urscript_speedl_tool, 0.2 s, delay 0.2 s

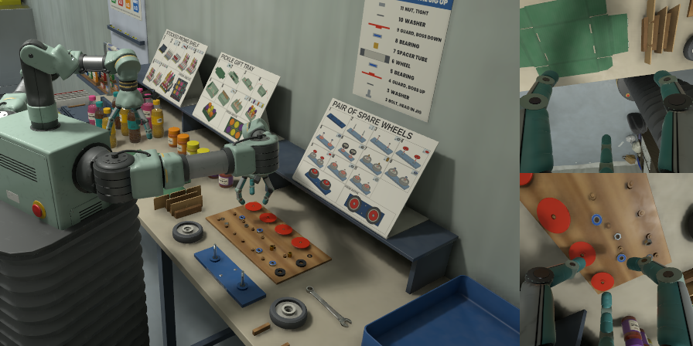R 12 836 1437, 0 100 0, -91 0 42, 69, tips 0 -43 147, 36 21 147, -36 21 147. L -421 674 1600, 0 100 0, 84 0 -54, 142, tips 0 82 147, 71 -41 147, -71 -41 147. Base. Camera 923, 2 46 89, 100 -4 0

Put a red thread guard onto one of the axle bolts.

speedl(in_tool([-0.073, 0.030, 0.100, 0.00, 0.00, 0.00]), a=5) # right
rq_move(131) # right
set_thumb([0.000, 0.000, 0.000]) # right
set_index([0.000, 0.000, 0.000]) # right
set_middle([0.000, 0.000, 0.000]) # right
speedl(in_tool([0.001, -0.002, 0.001, 0.00, 0.00, 0.00]), a=5) # left
rq_move(0) # left
set_thumb([0.000, 0.000, 0.000]) # left
set_index([0.000, 0.000, 0.000]) # left
set_middle([0.000, 0.000, 0.000]) # left
set_base([0.000, 0.000, 0.00])
